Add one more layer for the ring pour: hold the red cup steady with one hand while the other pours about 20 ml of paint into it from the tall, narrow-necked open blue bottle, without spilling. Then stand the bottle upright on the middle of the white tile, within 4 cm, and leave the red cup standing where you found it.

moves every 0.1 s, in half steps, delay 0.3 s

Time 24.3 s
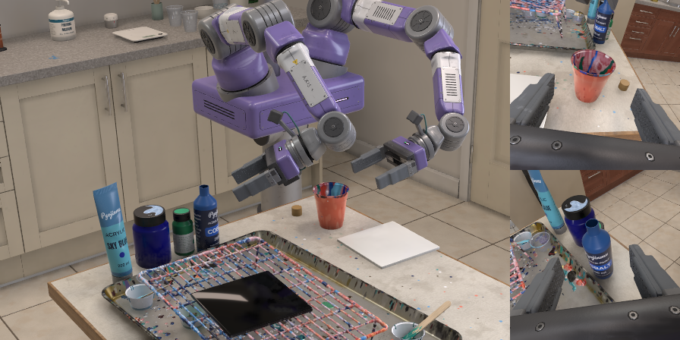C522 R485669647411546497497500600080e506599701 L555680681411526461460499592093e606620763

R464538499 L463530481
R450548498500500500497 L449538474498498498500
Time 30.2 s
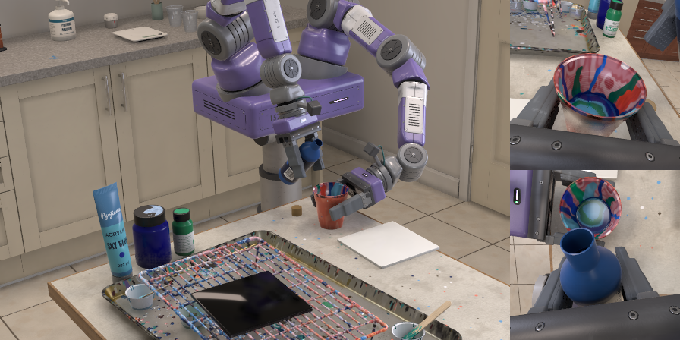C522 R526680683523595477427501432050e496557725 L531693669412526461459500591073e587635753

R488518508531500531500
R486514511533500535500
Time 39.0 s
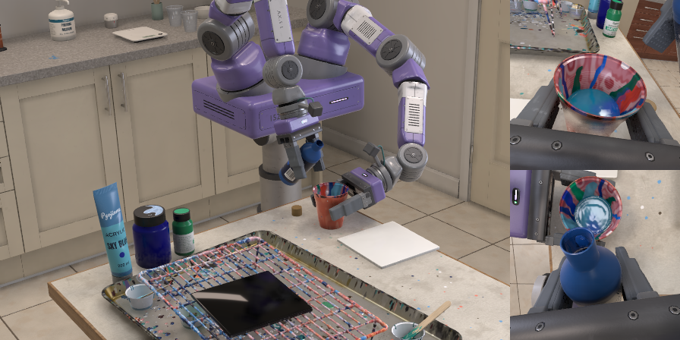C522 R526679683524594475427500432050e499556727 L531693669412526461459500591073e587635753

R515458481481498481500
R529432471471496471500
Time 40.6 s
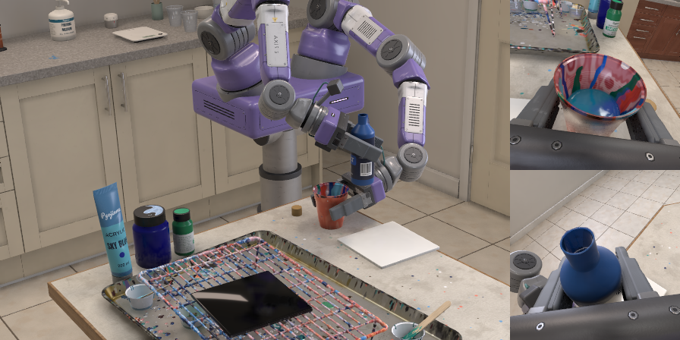C522 R561657652588545488487500401050e506577711 L531693669412526461459500591073e587635753

R520572487500478500500
R516560493500488500500
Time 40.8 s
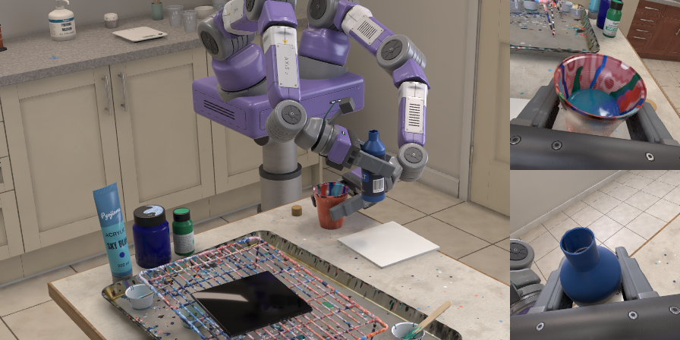C522 R566665649589545502503500400050e508591705 L531693669412526461459500591073e587635753

R512544498500496500500
R508530498
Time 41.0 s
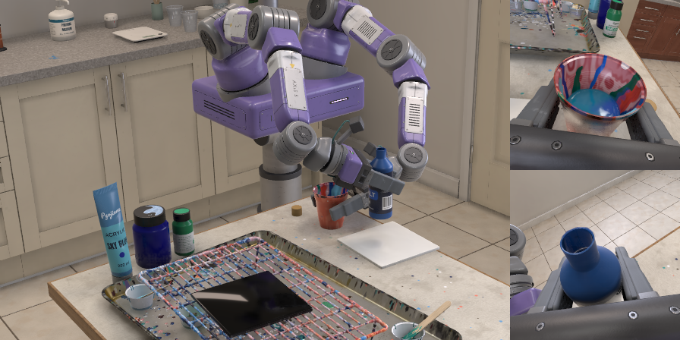C522 R569673647588545513515500401050e508605701 L531693669412526461459500591073e587635753

R504522498
R502514500
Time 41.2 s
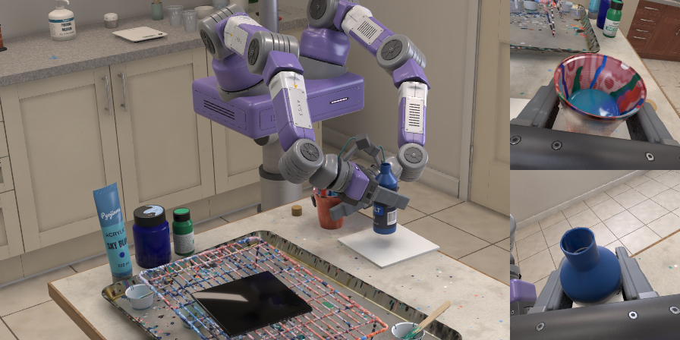C522 R570680646587545518520500402050e508617699 L531693669412526461459500591073e587635753

R500508500
hold
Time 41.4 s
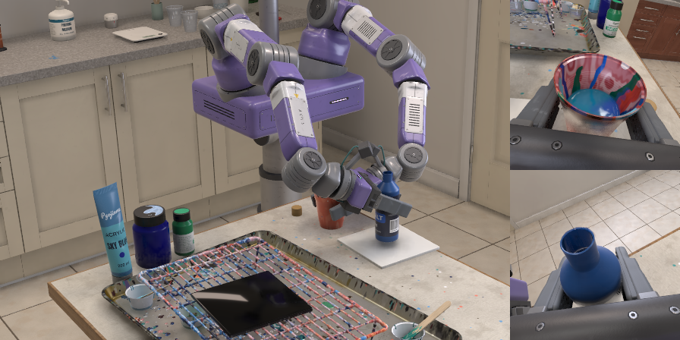C522 R571684646587545519521500402050e507622699 L531693669412526461459500591073e587635753

hold
R500500500
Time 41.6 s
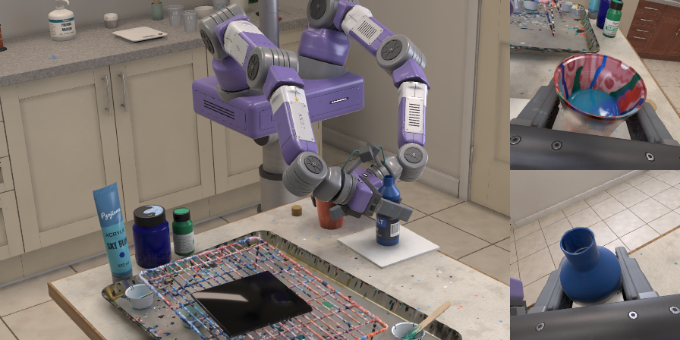C522 R571686646587545519521500402050e507624699 L531693669412526461459500591073e587635753

hold
hold
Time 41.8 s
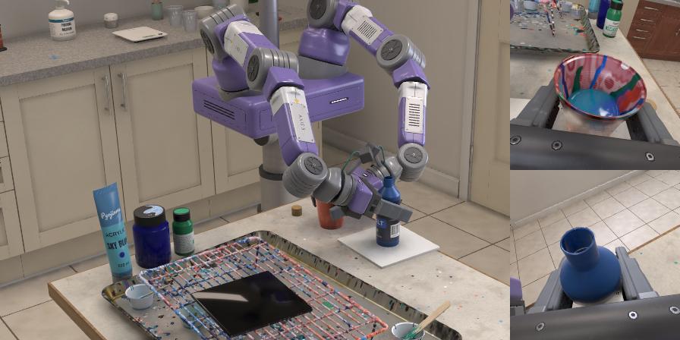C522 R571686646587545518521500402050e507624699 L531693669412526461459500591073e587635753

hold
hold
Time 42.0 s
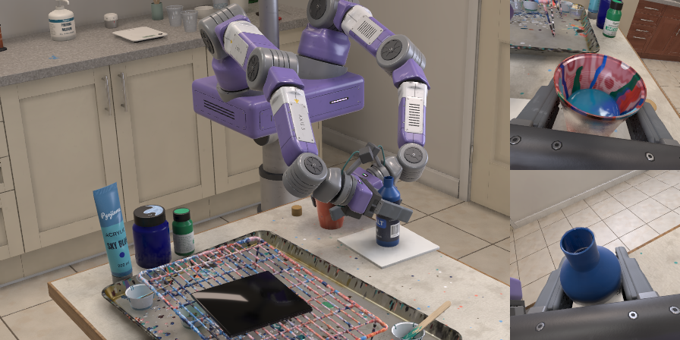C522 R572686646587545518520500402050e507624699 L531693669412526461459500591073e587635753

R500500500500500500526 L500500500500500500520
hold
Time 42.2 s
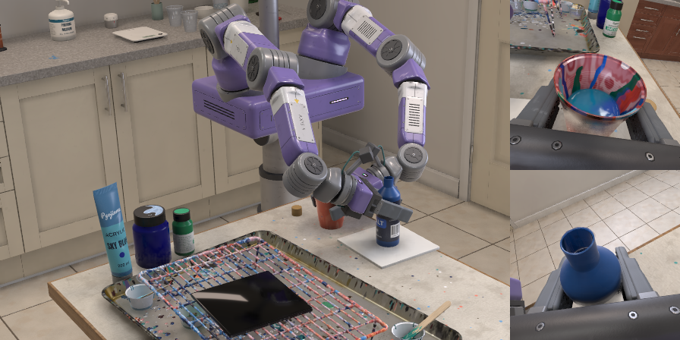C522 R572686646587545518520500402050e507624699 L531693669412526461459500591073e587635753

hold
hold
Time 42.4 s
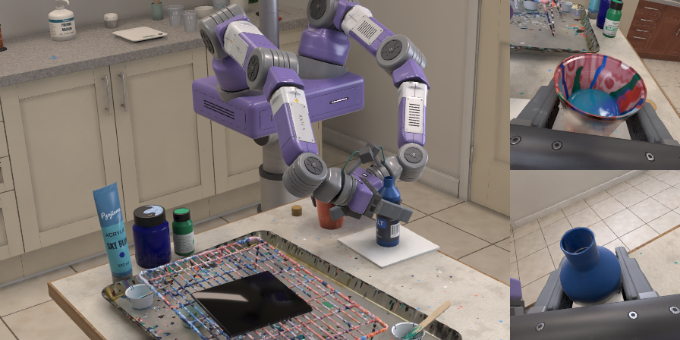C522 R572686646587545518520500402050e507624699 L531693669412526461459500591073e587635753

hold
hold
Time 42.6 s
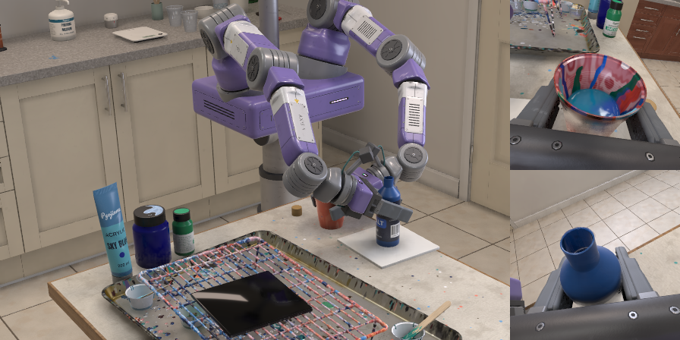C522 R572686646587545518520500402050e507624699 L531693669412526461459500591073e587635753

hold
R492496498 L508496504
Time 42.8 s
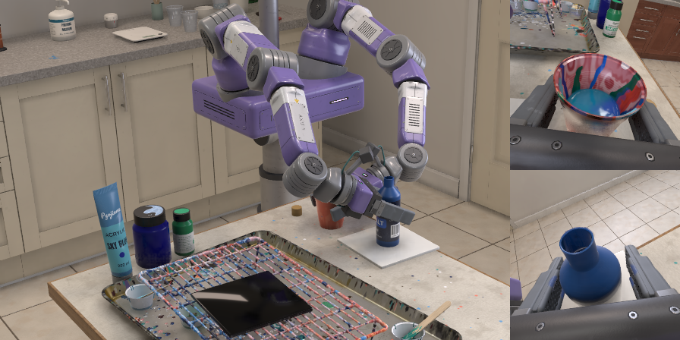C522 R572686646587545518520500402076e507624699 L531693669412526461459500591087e587635753

R480490497 L518494507
R460476491 L537486517
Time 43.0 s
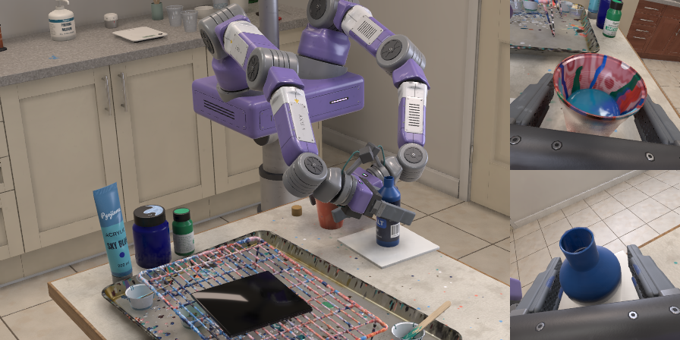C522 R572686646587545518520500402076e507624699 L531693669412526461459500591093e587635753

R444462488 L555476526
R435454486 L565468530
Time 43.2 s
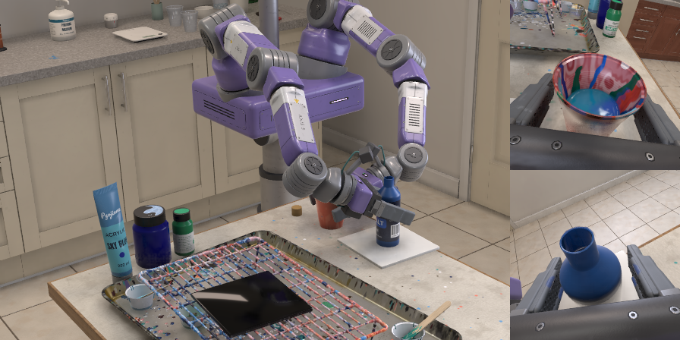C522 R571686646587545518521500402076e507624699 L531693669412526461459500591093e587635753

R435450486 L563466528
R437446486 L561462526500500500500
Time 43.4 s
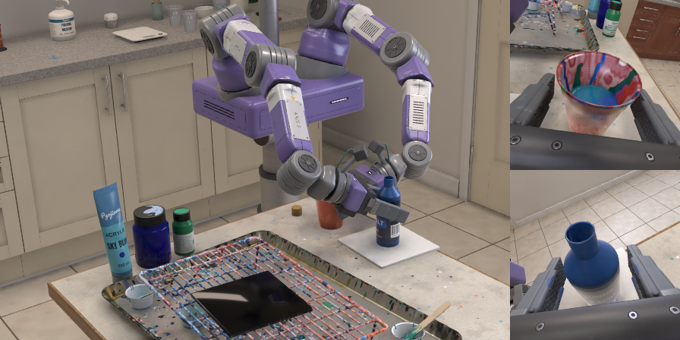C522 R567684645587545518520500402076e506621699 L535692671412526461459500591093e591633754

R440444488 L559458526
R452454492 L547464522
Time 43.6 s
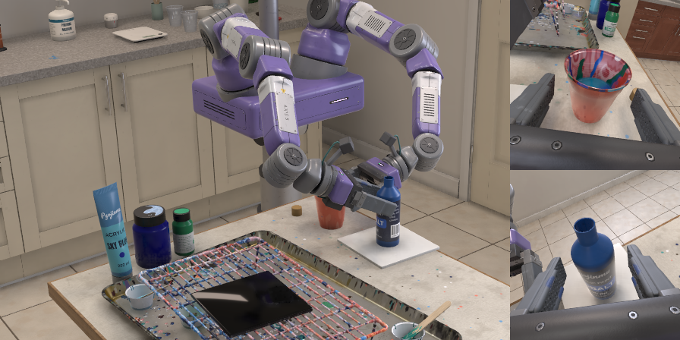C522 R560679643587545518520500402076e503616698 L542688674412526461459500591093e596628757

R468468495 L531474515
R484484497 L514486507
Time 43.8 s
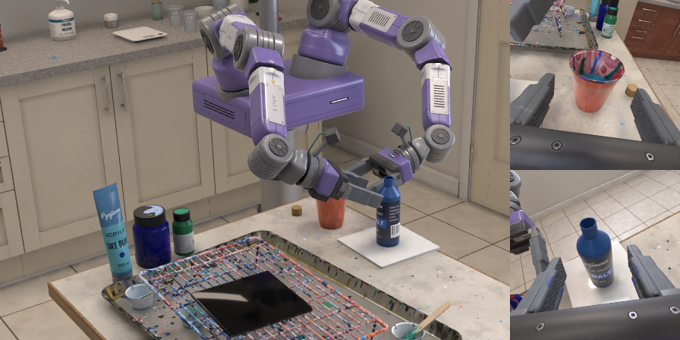C522 R553673642587545518520500402076e499611697 L549684677412526460459500591093e601624760

hold
hold
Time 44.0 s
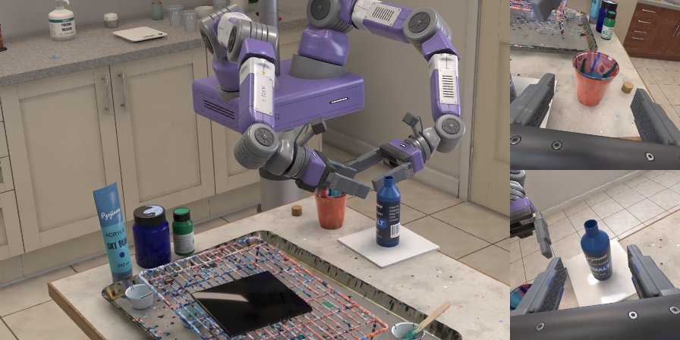C522 R547667641587545518520500402076e497608697 L554680679412526460459501591093e605620763

hold
hold
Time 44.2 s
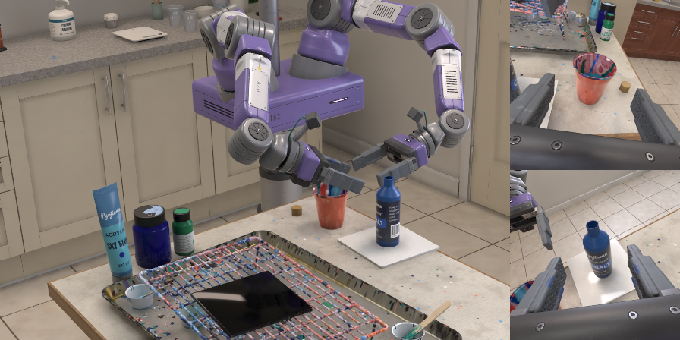C522 R545665640587545518520500402076e496606697 L556678680412526460459500591093e606618764

hold
hold
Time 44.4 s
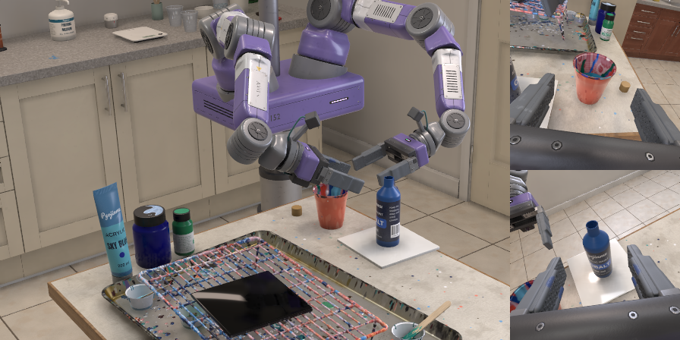C522 R545665640587545518520500402076e496606697 L556678680412526461459500591093e606618764

hold
hold
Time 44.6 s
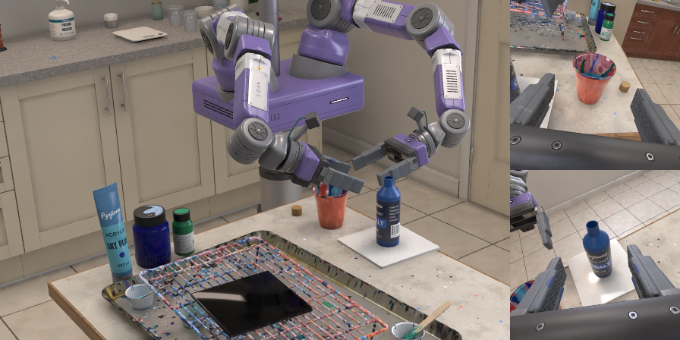C522 R545665640587545518520500402076e496606697 L556678680412526461459500591093e606618764

hold
hold
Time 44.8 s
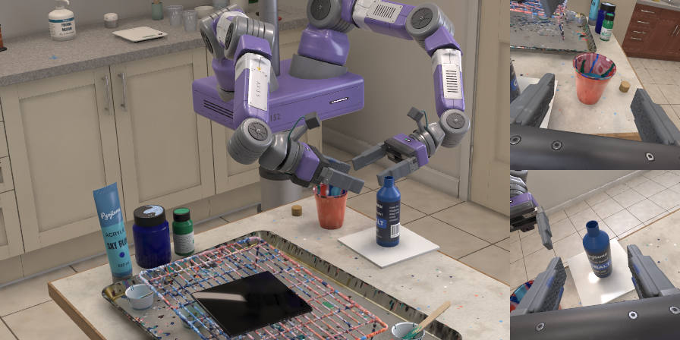C522 R545665640587545518520500402076e496606697 L556678680412526461459500591093e606618763

hold
hold
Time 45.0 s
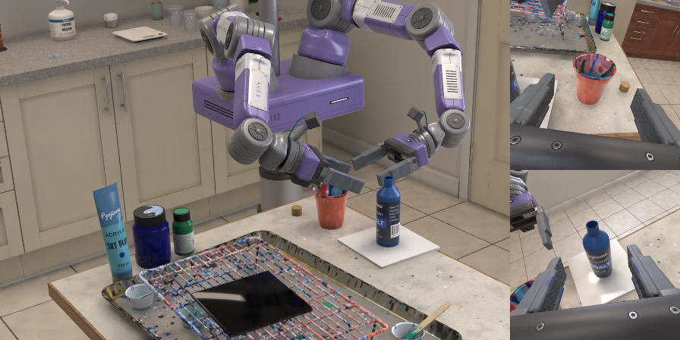C522 R545665640587545518520500402076e496606697 L556678680412526461459500591093e606618763

hold
hold
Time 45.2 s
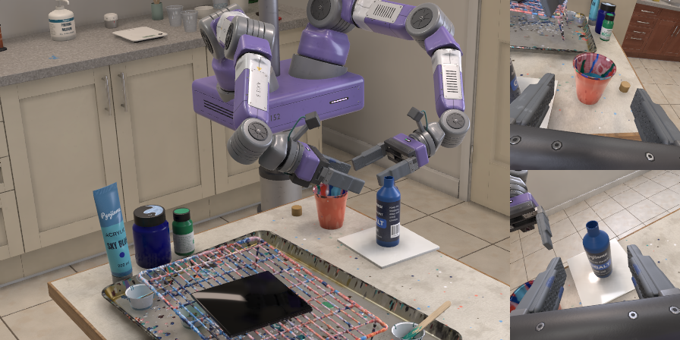C522 R545665640587545518520500402076e496606697 L556678680412526461459500591093e606619763

hold
hold
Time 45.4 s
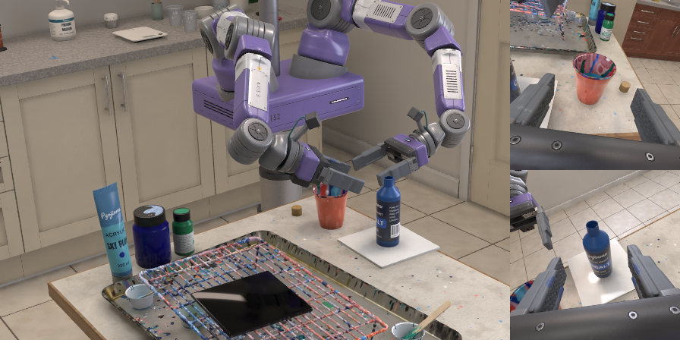C522 R545665640587545518520500402076e496606697 L556678680412526461459500591093e606619763

hold
hold
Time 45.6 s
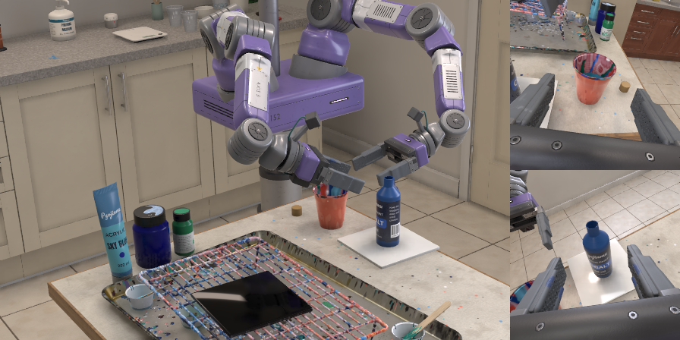C522 R545665640587545518520500402076e496606697 L556678680412526461459500591093e606619763

done
